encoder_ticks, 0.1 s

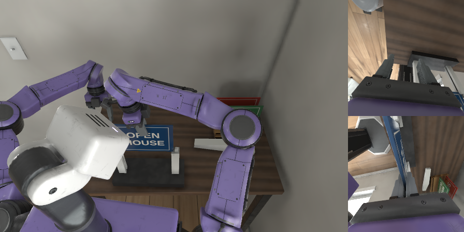R joints 124 15 85 95 74 128 -64, 407 -11 309, 3 -18 -98, 99 11 1, 9. L joints 112 33 61 71 88 118 0, 543 212 181, -33 -8 -94, 15 -99 4, 60. Torso joints 713. Base. Camera -64 -187 939, 66 10 -75, 14 -99 -1
3458,2224,3017,3126,2885,3500,1320,9,3326,2421,2747,2854,3045,3387,2047,60,713,0,0,2048

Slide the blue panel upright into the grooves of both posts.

3446,2227,3017,3138,2882,3490,1334,1,3326,2421,2747,2854,3045,3388,2047,60,713,0,0,2048
